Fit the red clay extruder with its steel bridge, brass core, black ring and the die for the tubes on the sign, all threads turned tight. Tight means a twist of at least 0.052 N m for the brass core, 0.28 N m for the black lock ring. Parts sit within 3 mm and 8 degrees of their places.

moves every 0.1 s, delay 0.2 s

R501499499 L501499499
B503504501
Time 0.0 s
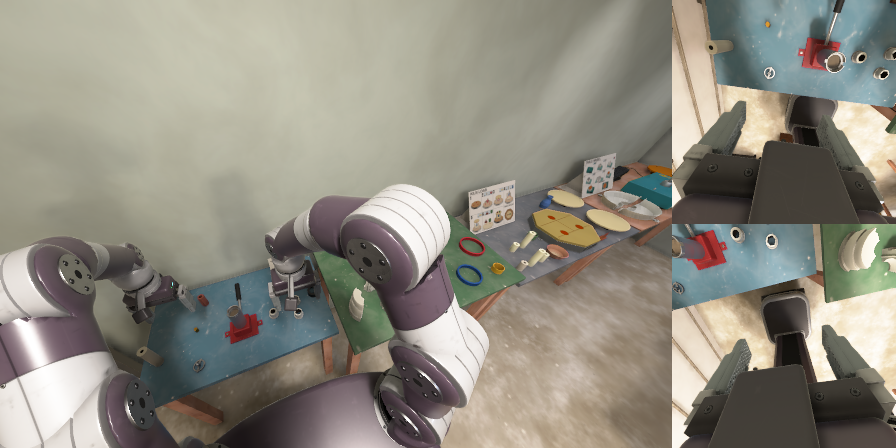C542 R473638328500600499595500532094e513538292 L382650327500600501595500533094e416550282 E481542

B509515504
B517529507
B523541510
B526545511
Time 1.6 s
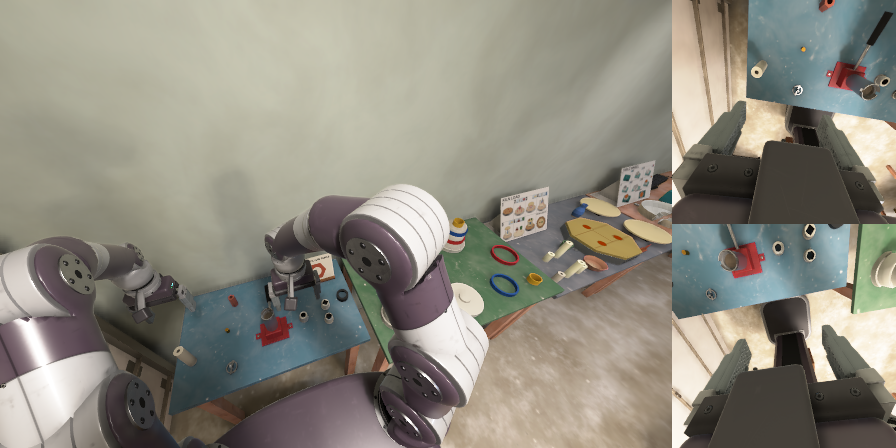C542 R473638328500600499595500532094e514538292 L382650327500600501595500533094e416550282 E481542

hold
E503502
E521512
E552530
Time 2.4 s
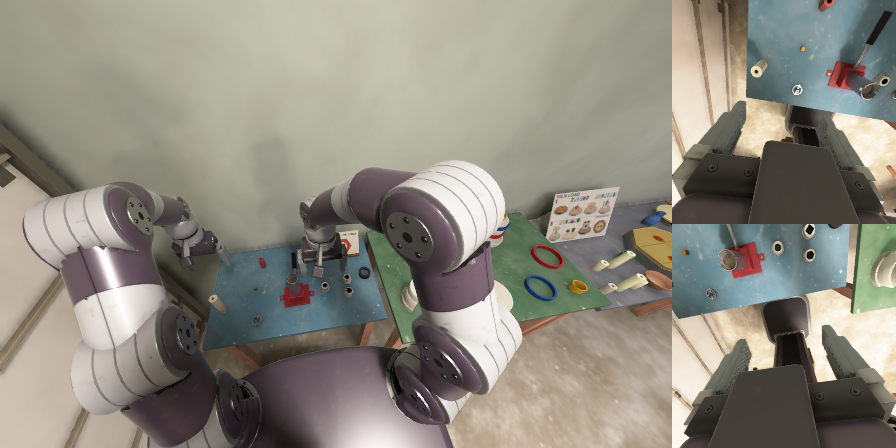C552 R501635334500600499600500504094e530535288 L414647358500600501600500505094e433547306 E498552

E557533
hold
hold
hold
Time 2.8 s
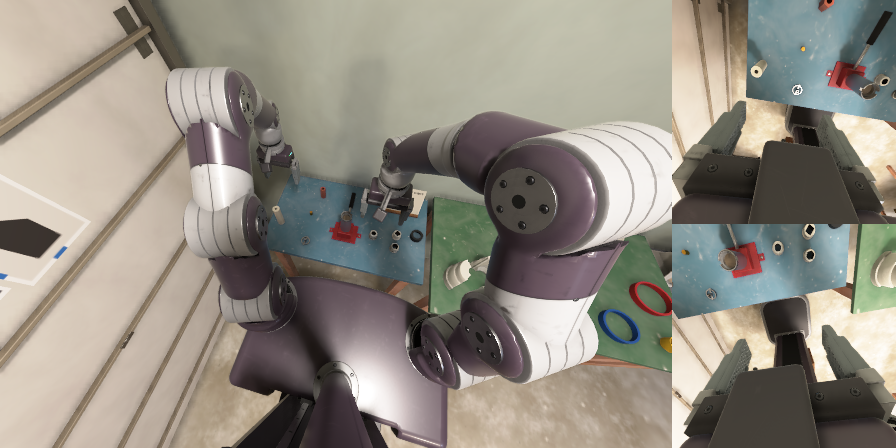C562 R532632331500600500596500473094e545533279 L456645381500600501597500474094e459545325 E515562

hold
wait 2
R506504499 L502506496500500500460
R512510500 L503515493500500500460
R520518502 L505527489500501500460
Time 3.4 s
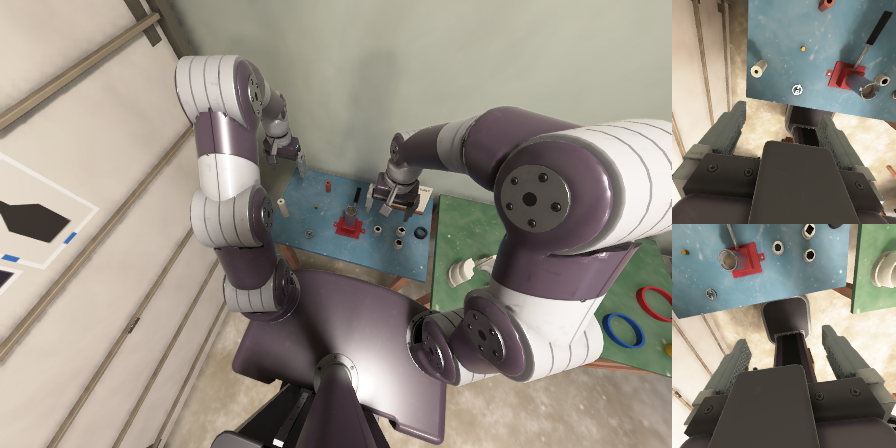C562 R533632331500600500596500472094e546533278 L458645382500600501596500473094e460545326 E516562

R528526502 L507537486500502500483
R533531503 L508543483
R536533503 L509546482500501500500
R537534503501500499500 L509548481500501500500
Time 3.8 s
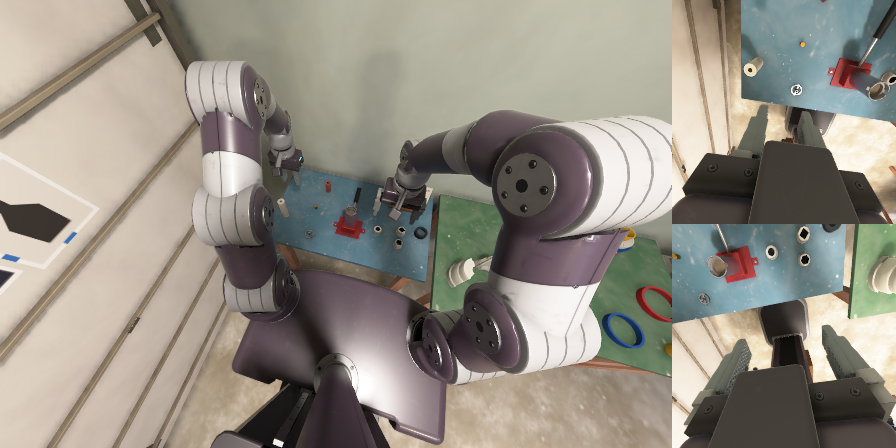C562 R542641333499600499596501472094e549536285 L460658377500600500596500471040e461550331 E516562

R538534502 L508547481500502500500
R537534503 L508546481
R537533504 L508547481501501500500
R535532503 L508548482501501500500
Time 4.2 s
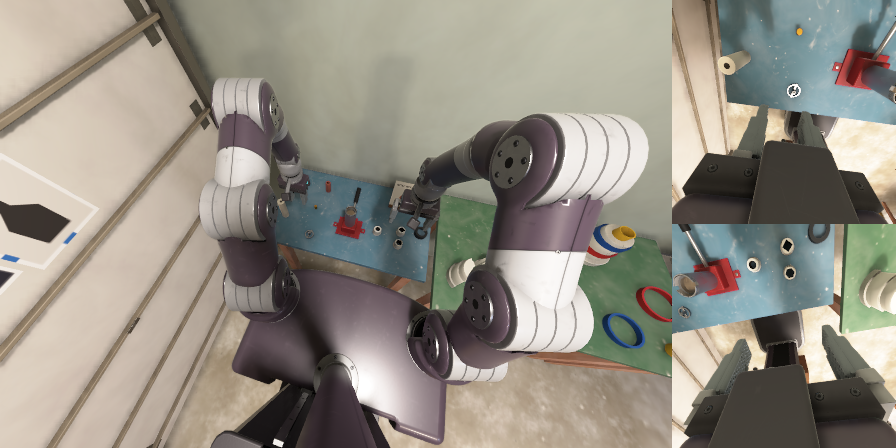C562 R558655334499600500596500472094e556543295 L463679370500600499595500469040e463561338 E516562

R531528502 L508547483501502500500
R524522501 L507546484
R516514501 L505542487500501500500
R508507500 L503531493500501500500
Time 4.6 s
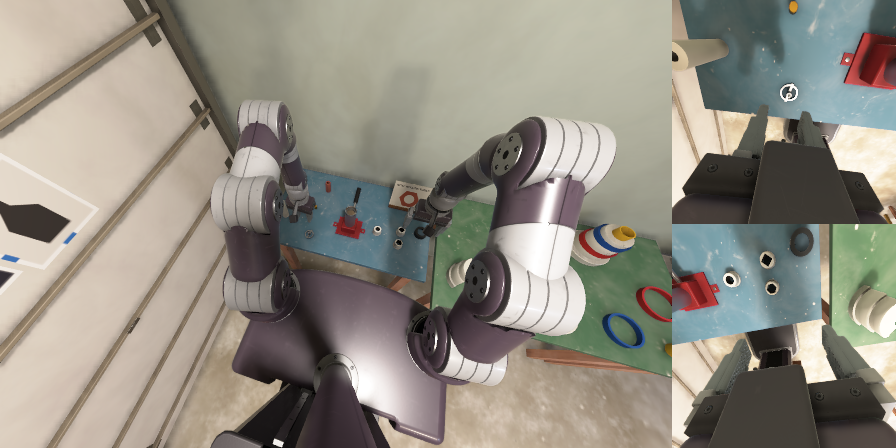C562 R571668336499600500596500472094e564551303 L467699362500600500595500468040e466577345 E516562

L501521497
L500510499
hold
hold
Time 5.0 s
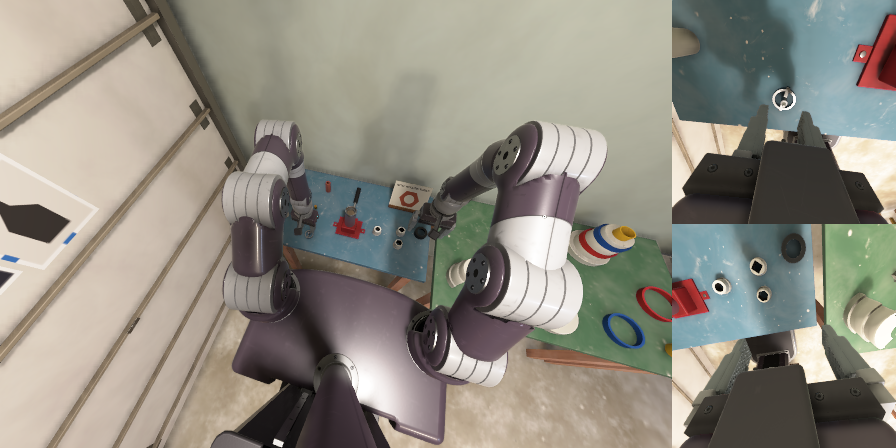C562 R574671336500600500596500472094e566553304 L468712360500600500594500467040e467586347 E516562

hold
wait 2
R500498499 L500498499
hold
hold
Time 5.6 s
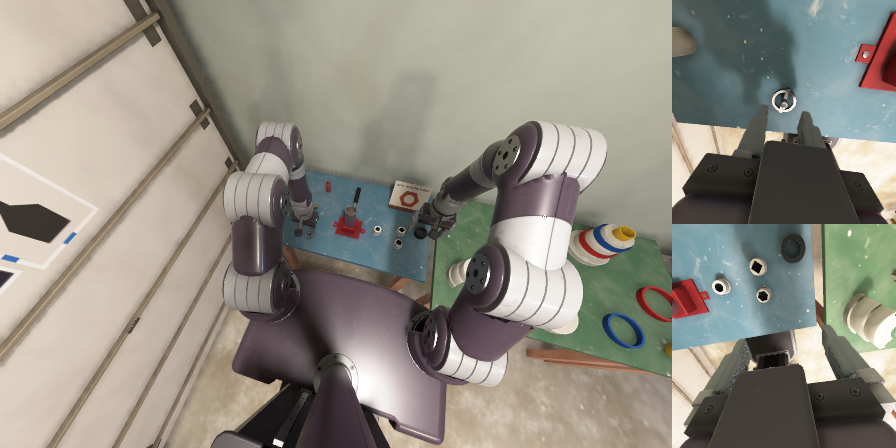C562 R574671336500600500596500472094e566553304 L468712360500600500594500467040e467586347 E516562

hold
L500506500
L500512500
L500516500
L500516500
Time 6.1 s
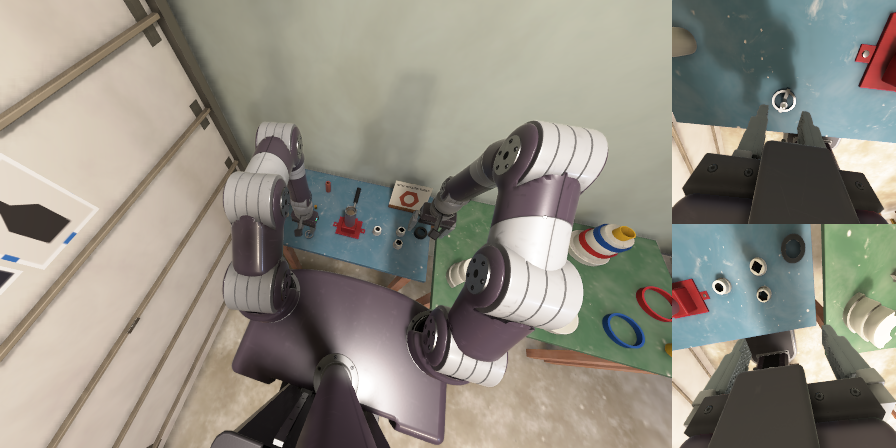C562 R574671336500600500596500472094e566553304 L468714360500600500594500467040e467588348 E516562

L500515499
L500512499501500499460
Re500501502 L500506499e499508498
L500501499
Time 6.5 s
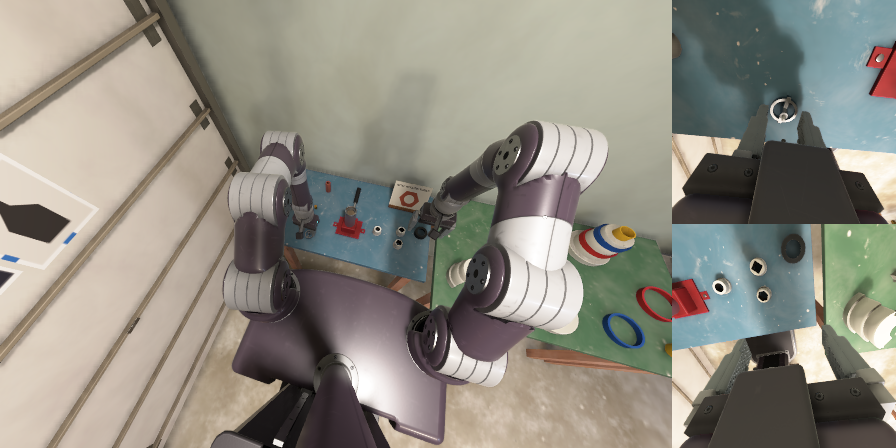C562 R574671336500600500596500472094e566553304 L468721360500600500594500467039e467595349 E516562

hold
L500498499
L500492499
L501483499500502500500
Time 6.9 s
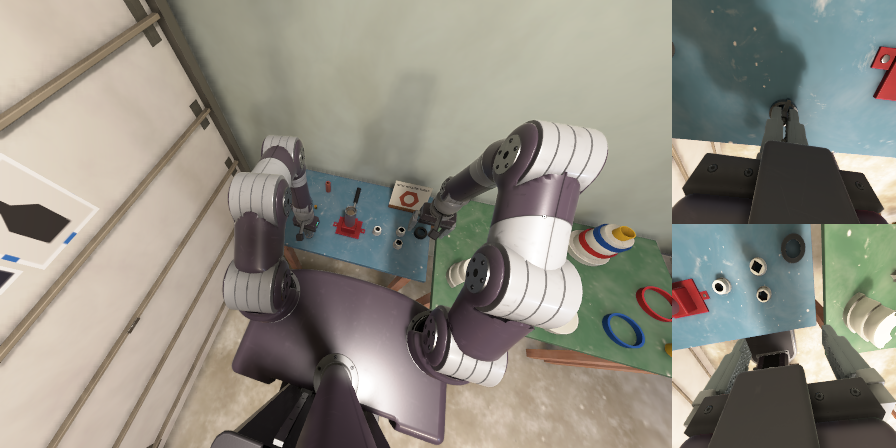C562 R574671336500600500596500472094e566553304 L468722360500600500594500467009e467595349 E516562

L506471500500506500500
L512462502500512500500
L521457504500521500500
L528456504499528500500
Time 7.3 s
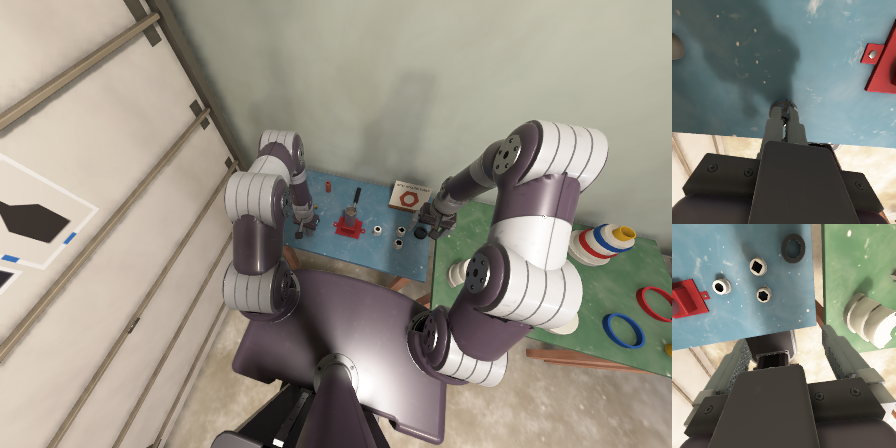C562 R574671336500600500596500472094e566553304 L470713360500600501592500461008e469585346 E516562

L531456505499531500500
L532456505500532500500
L532457505500532499500
L533458505499533499500
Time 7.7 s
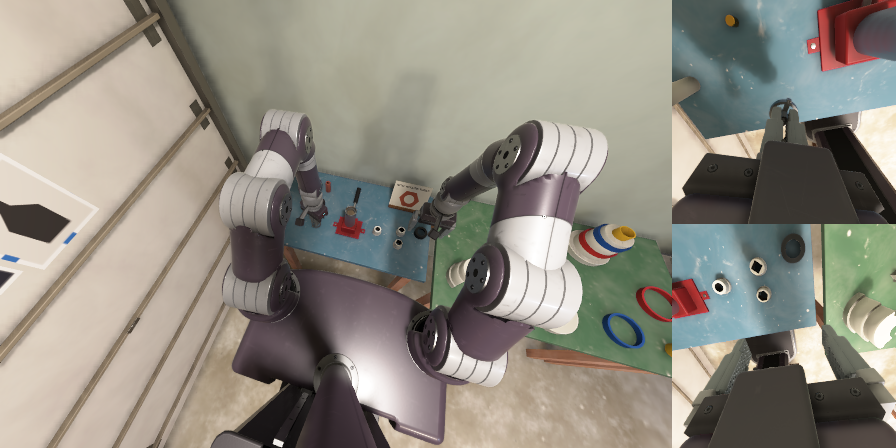C562 R574671336500600500596500472094e565553304 L481695363500600501570500428009e477570339 E516562

L538464506499534500500
L543473507500534500500
L546485509500532499500
L544495508500529499500
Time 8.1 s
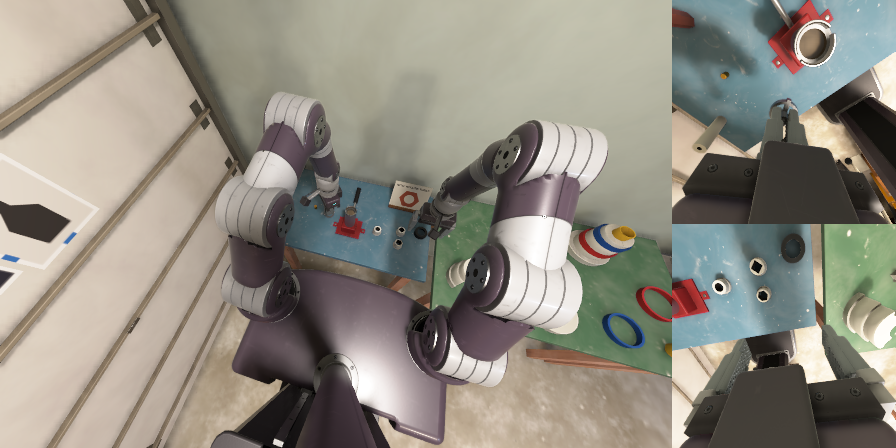C562 R574671337500600500596500472094e566553304 L496679365500600500529500404009e485561332 E516562

L533503506500522499500
L520507503500516499500
L508505501500508499500
hold
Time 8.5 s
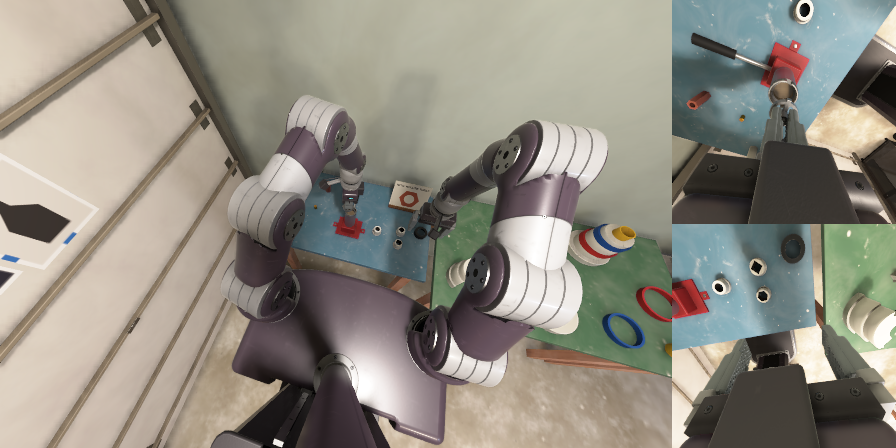C562 R574671336500600500596500472094e565553304 L512678368500600500491500400009e492565332 E516562

hold
hold
L500501499
L500503500
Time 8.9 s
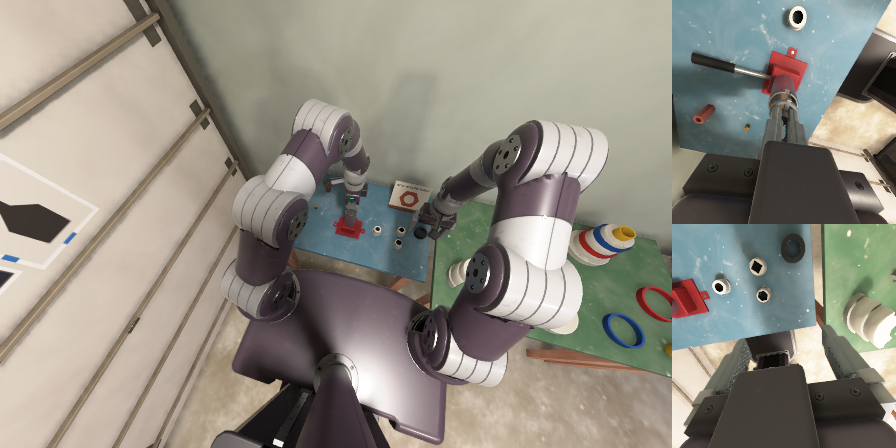C562 R574671336500600500596500472094e565553304 L513679368501600500487500401009e492565332 E516562

L499504500
L499504499
L499504499
L500504499
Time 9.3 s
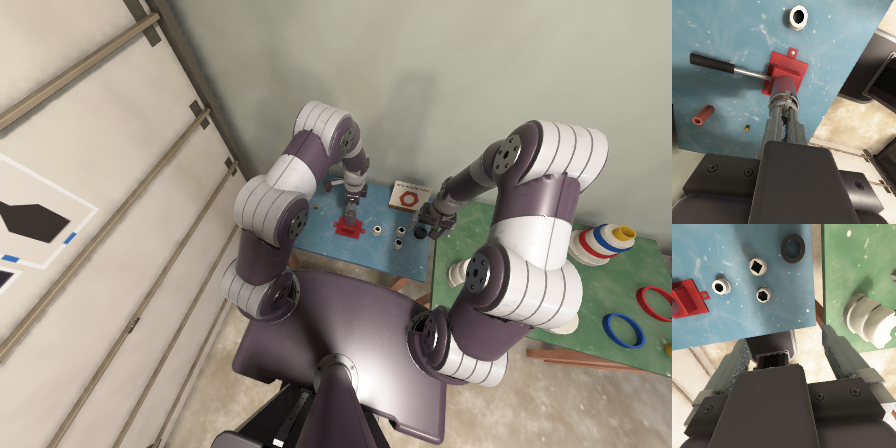C562 R574671336500600500596500472094e565553304 L513681368501600500487500401009e493567333 E516562

L500504499
L500505499
L499504499
L499503499
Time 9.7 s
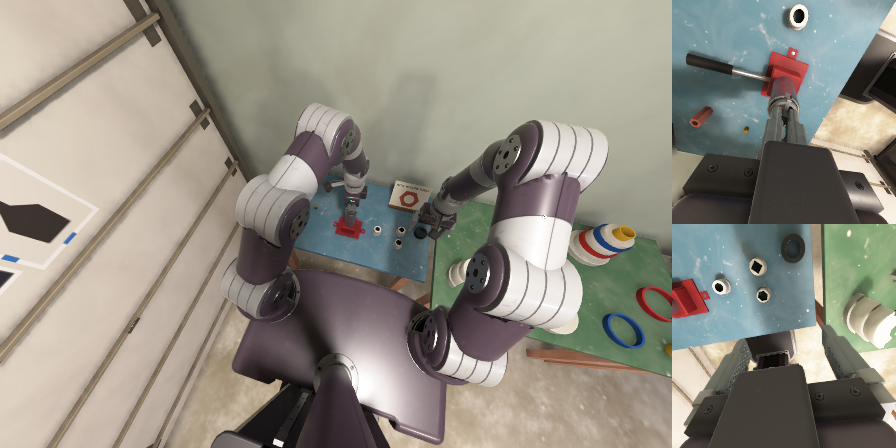C562 R574671336500600500596500472094e565553304 L513683368500600500487500401009e493568334 E516562

L500502500
L500502499
L500503499
L500504499
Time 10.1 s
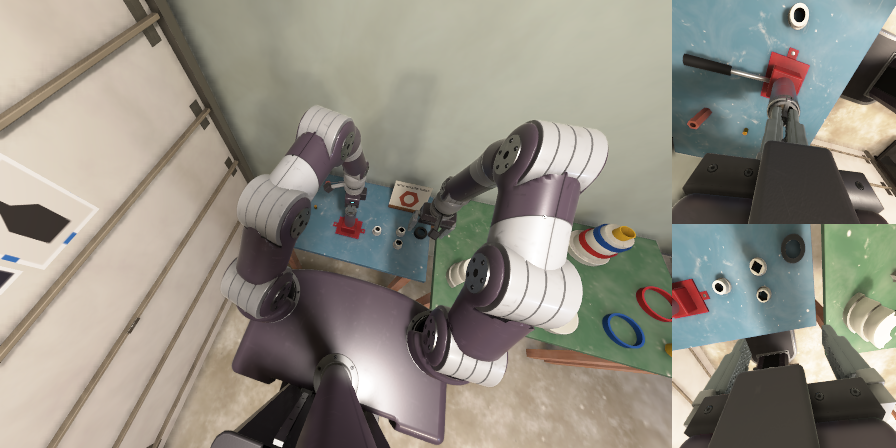C562 R574671336500600500596500472094e565553304 L513685368500600500487500401009e494569334 E516562

L500504499
L500504499
hold
hold
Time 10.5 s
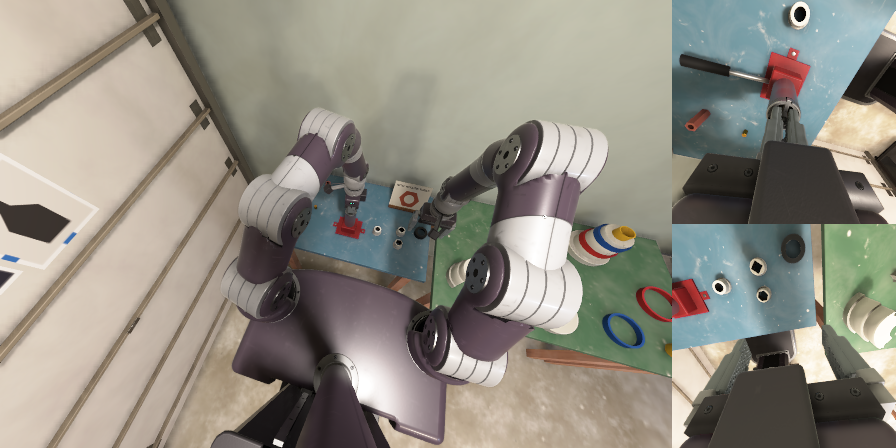C562 R574671336500600500596500472094e565553304 L513687368500600500487500401009e494571335 E516562

hold
L500500499500500500521
L500499499
hold
L499497499
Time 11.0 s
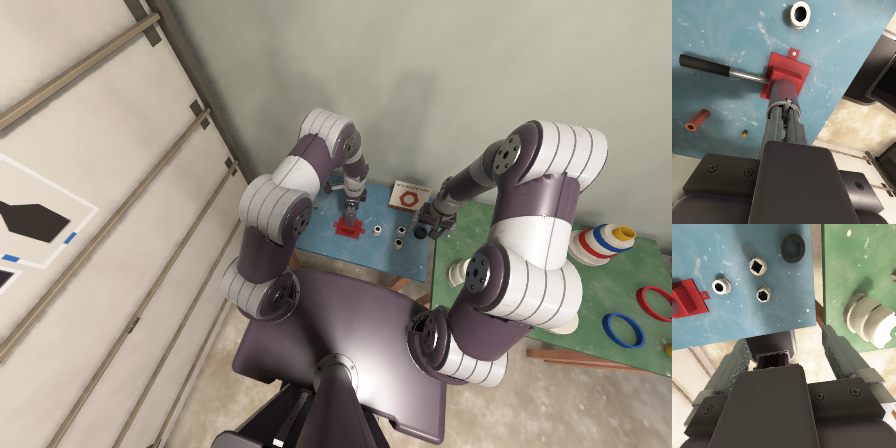C562 R574671337500600500596500472094e565553304 L513687369500600500487500401029e494571335 E516562

L499491499
L497484500500498500500
L488479506500489500500
L478478514500478500509
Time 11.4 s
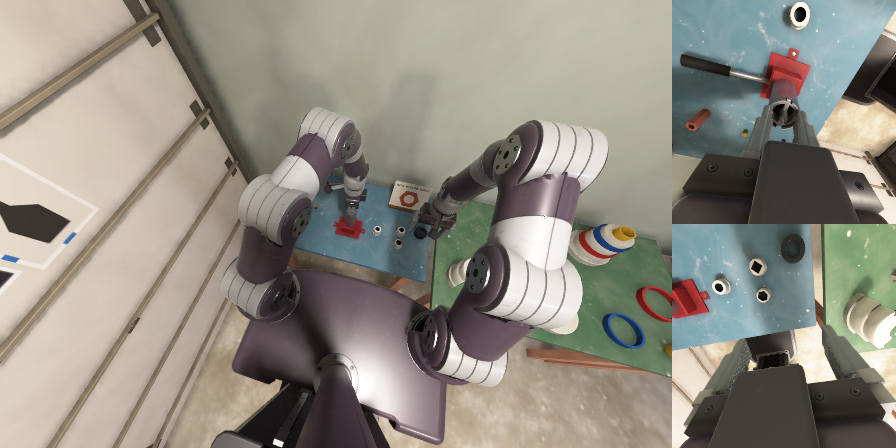C562 R574671336500600500596500472094e565553304 L513685368500600500487500401029e493568334 E516562

L468488521500467500500
L462499526500459500500
L462513525500456501500
L465522523500455501500
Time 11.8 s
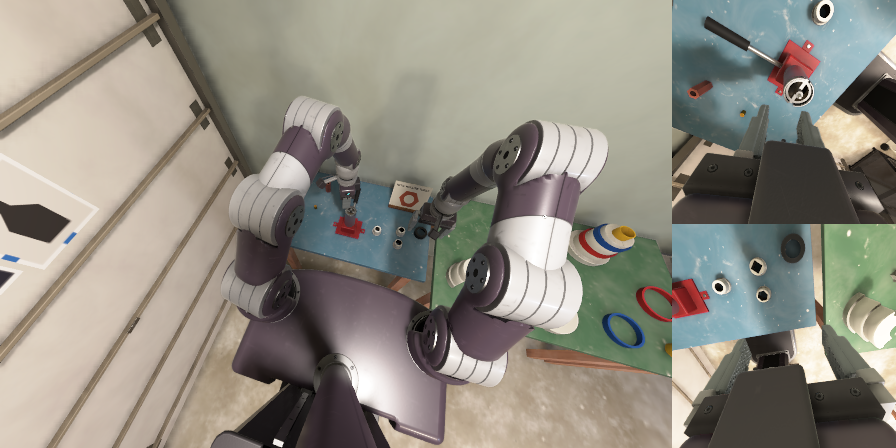C562 R574671337500600500596500472094e565553304 L503678376501600500524500403038e484566337 E516562

L467530521500455501500
L469534521501455501500
L469536520501455501500
L470537520501455501500
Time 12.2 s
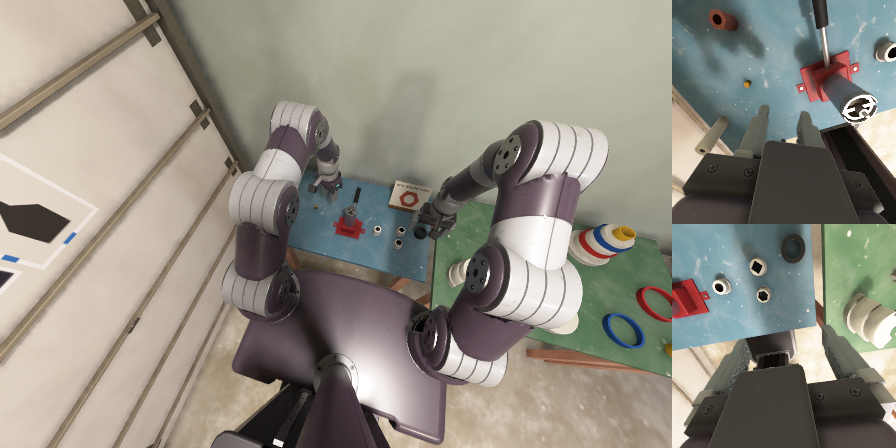C562 R574671336500600500596500472094e565553304 L488688385501600499578499438038e477577345 E516562

L473537517501457501500
L479535513501461500500
L487529508501470500500
L495521503501479501500
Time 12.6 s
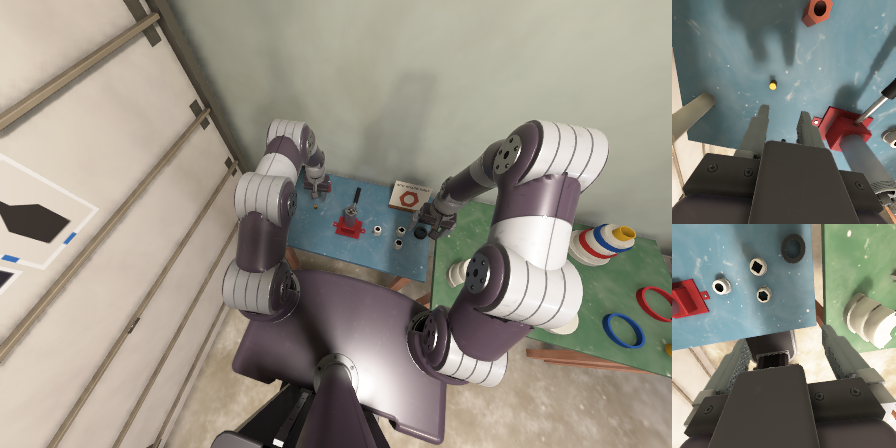C562 R574671336500600500596500472094e566553304 L477702392500600500599500490038e472589351 E516562

L499511500501489501500
hold
hold
hold
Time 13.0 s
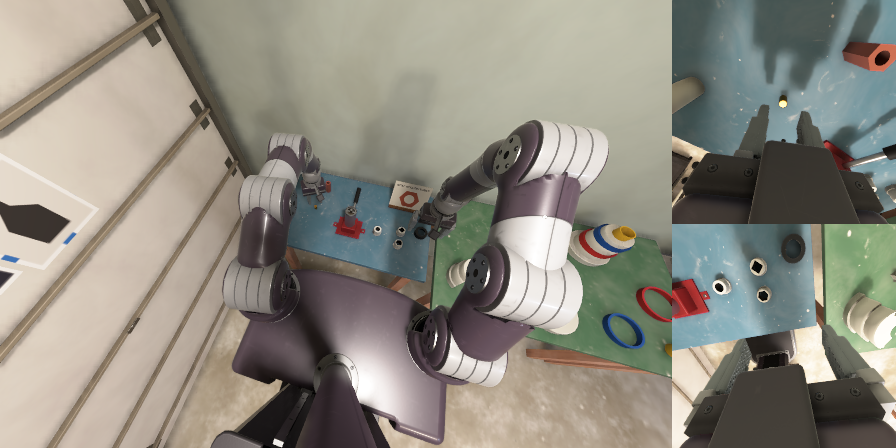C562 R574671336500600500596500472094e565553304 L474711395500600500597500523038e470598353 E516562

L500508500
L500516500
L499521499
L499521500
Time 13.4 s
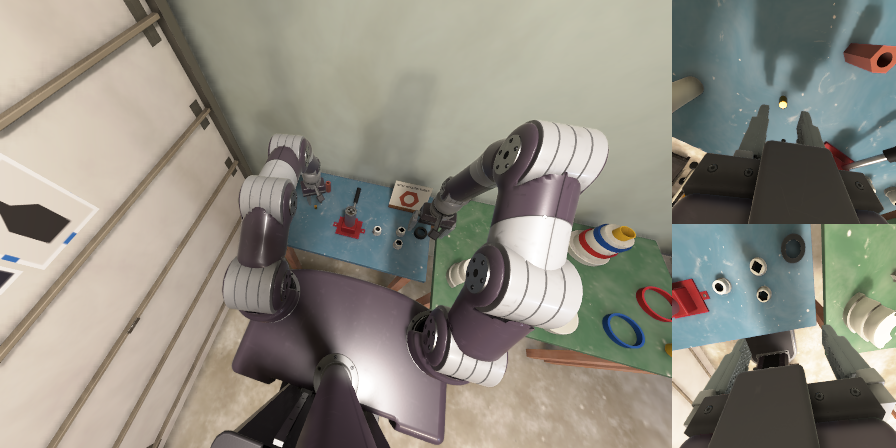C562 R574671336500600500596500472094e566553304 L474714395500600500597500523038e470601353 E516562

L499519499
L500514499501500499461
L500507499
L500502499
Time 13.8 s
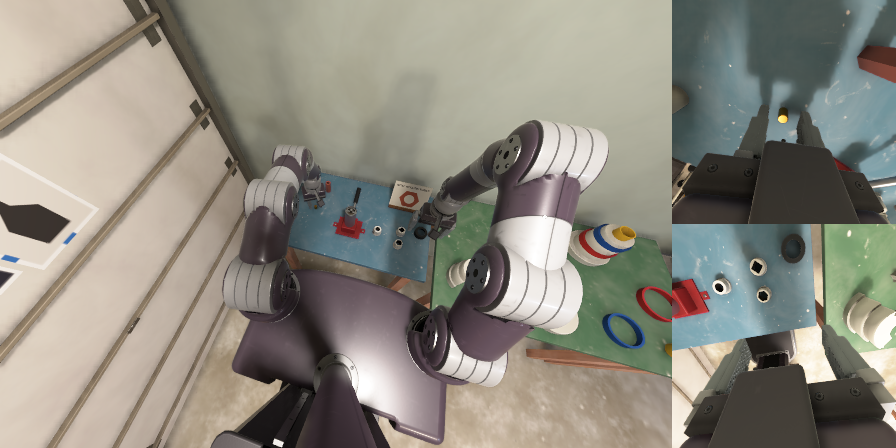C562 R574671336500600500596500472094e566553304 L473723395500600500597500523038e469609354 E516562

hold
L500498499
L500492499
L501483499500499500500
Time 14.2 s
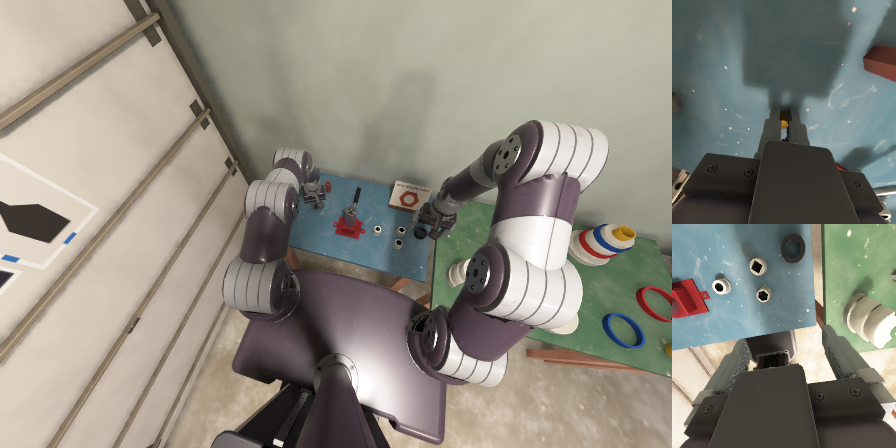C562 R574671336500600500596500472094e566553304 L473724395500600501597499523012e469610354 E516562

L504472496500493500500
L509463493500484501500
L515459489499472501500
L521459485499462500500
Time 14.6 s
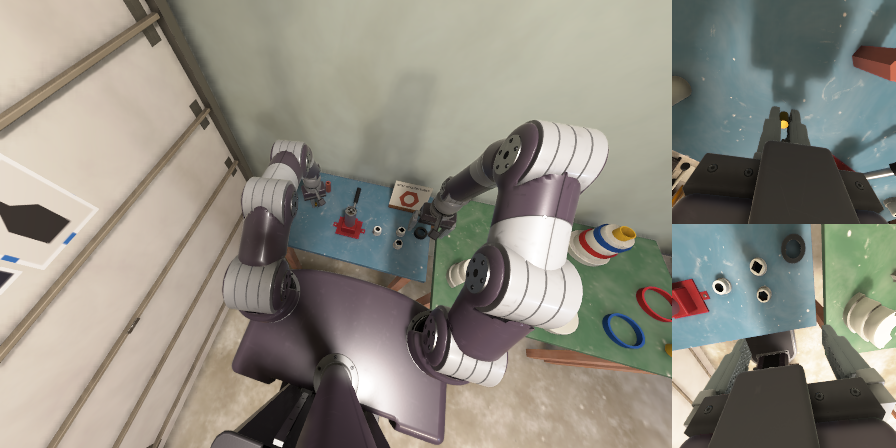C562 R574671336500600500596500472094e566553304 L475716394500600501595499530013e470603353 E516562

L524458483499458500500
L524459482499457500500
L524458483500456500500
L524459482500456500500
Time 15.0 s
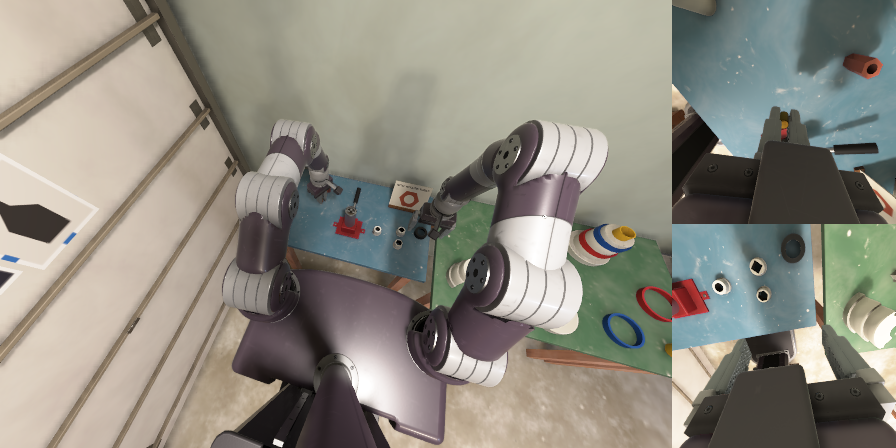C562 R574671336500600500596500472094e565553304 L485696387500600501560499580012e476582347 E516562

L525460482499455500500
L526463481499456500500
L529470479499456500500
L532480476499456500500
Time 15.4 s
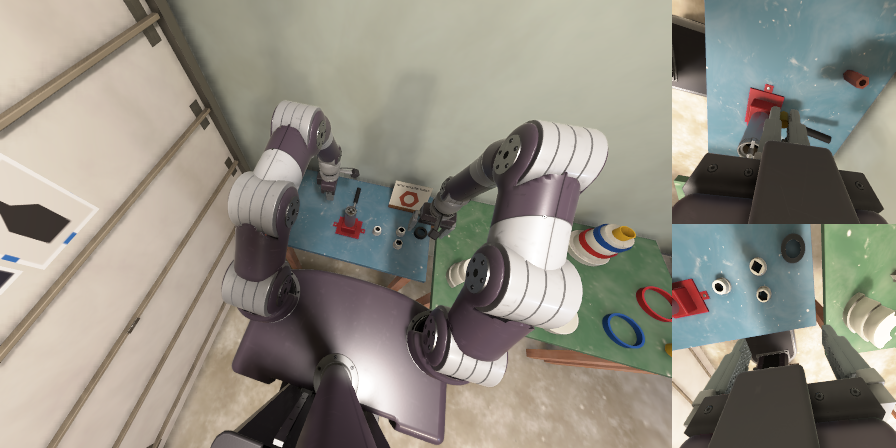C562 R574671336500600500596500472094e565553304 L495680381500600501501499600012e482568339 E516562

L535490475500458500500
L534497476500462500500
L524503482500470500500
L514506490500479500500
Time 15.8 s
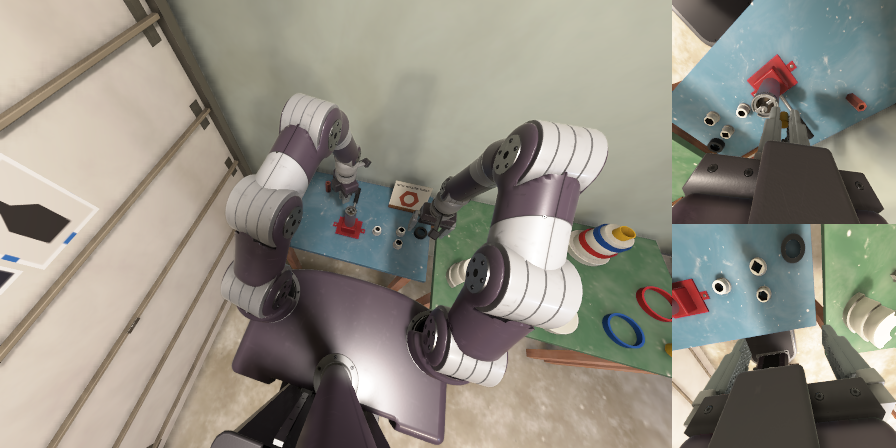C562 R574671336500600500596500472094e565553304 L509675371499600500444499583012e490563332 E516562

L506505496500489500500
hold
hold
hold
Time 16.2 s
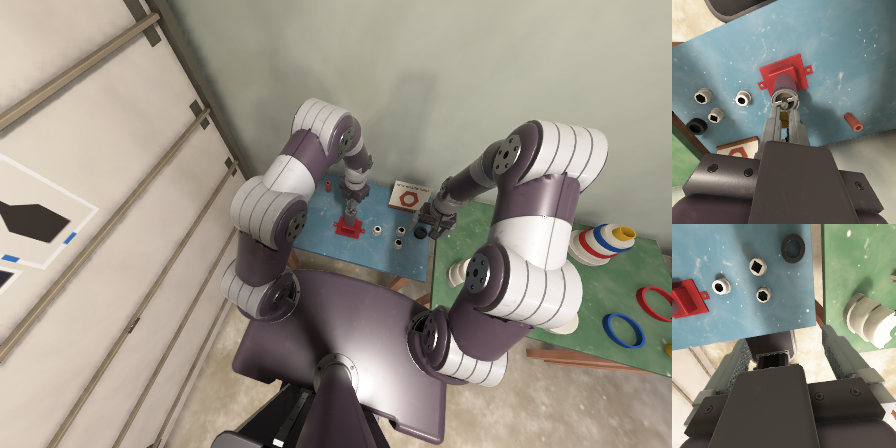C562 R574671336500600500596500472094e565553304 L513677368499600500429499570012e492564331 E516562

hold
L498505499
L497511499
L498513500
L499511500
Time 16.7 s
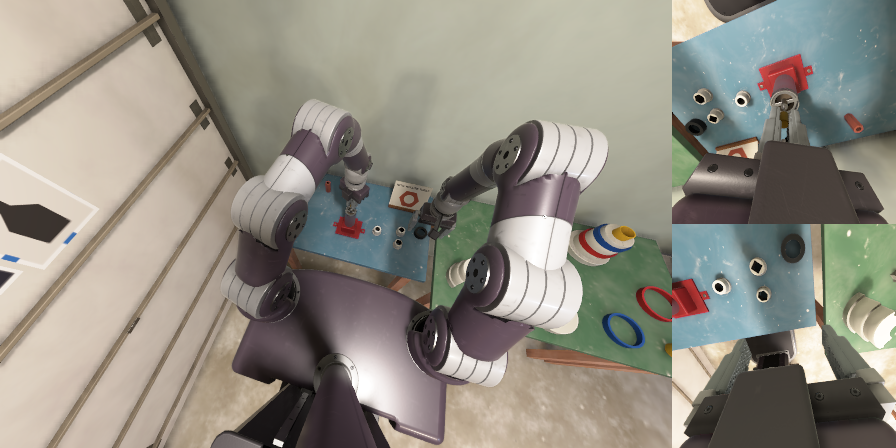C562 R574671336500600500596500472094e565553304 L513679368499600500429499570012e493566332 E516562

L500508499
L500506499
hold
hold
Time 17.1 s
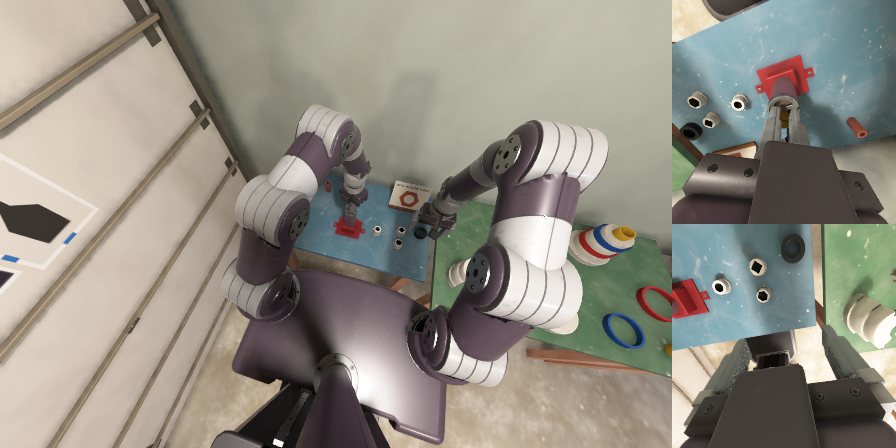C562 R574671336500600500596500472094e565553304 L513683368499600500429499570012e493569334 E516562

hold
L499501499499522500500
L499501499499546500500
L499501499500556500500
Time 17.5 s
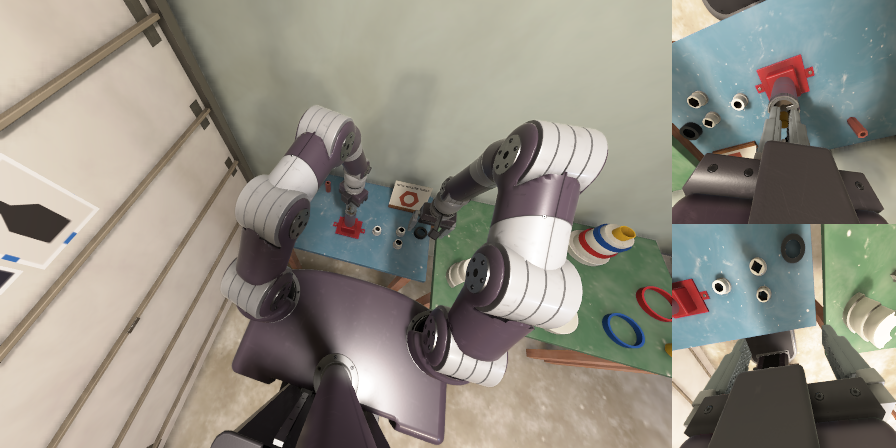C562 R574671337500600500596500472094e565553304 L513683369500600500437500578012e493569334 E516562

L499501499500557500500
L499501499499558500500
L499501499499558500500
L499501499500557500500
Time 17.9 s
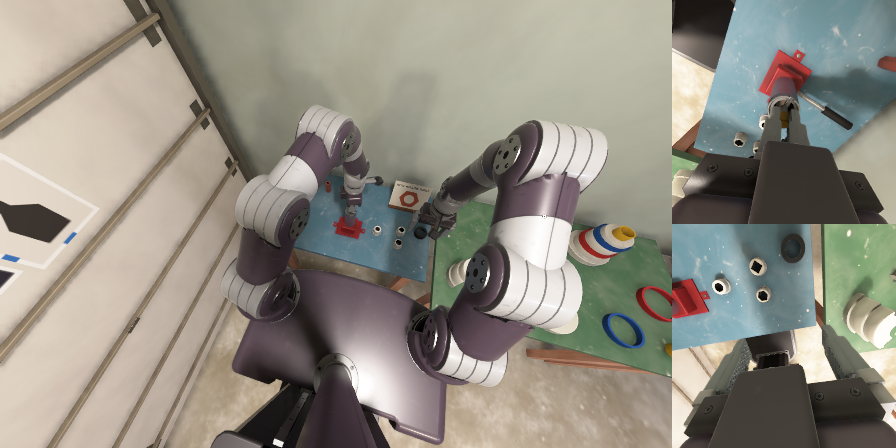C562 R574671337500600500596500472094e565553305 L513683369500600501514500599012e493569334 E516562

L499501499500557500500
L499501499500557500500
L499501499499557500500
L499501499500557500500
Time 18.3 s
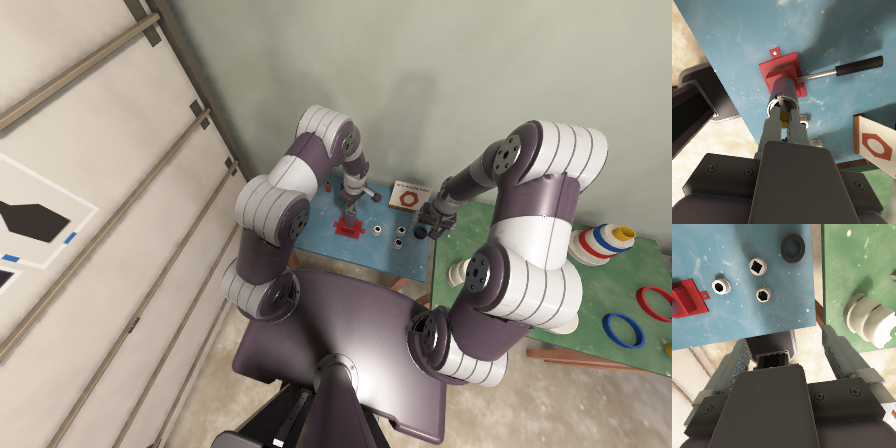C562 R574671337500600500596500472094e565553304 L513683369500600501582499557012e493569334 E516562

L499501499500558500500
L499501499500558500500
L499501499500557500500
L499501499500557500500
